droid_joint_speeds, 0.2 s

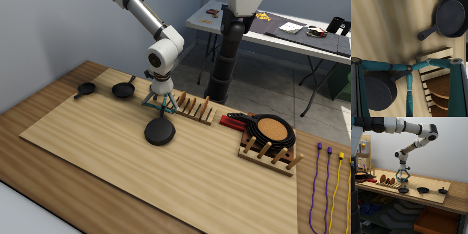R joints 65 84 -107 124 68 -60 -54, 317 -425 19, -10 4 -99, -15 99 6, 16, tips 0 -14 166, 12 7 167, -13 8 168. Torso joints 485. Base. Camera 874 -516 596, -66 18 -73, 20 98 6

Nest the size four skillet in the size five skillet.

[-0.06, 0.07, -0.03, 0.12, -0.11, 0.03, 0.15, 0.99, 0.000, 0.000, 0.000, 0.000, 0.000, 0.000, 0.000, 0.000, 0.000, 0.000, 0.000, 0.000, 0.00]
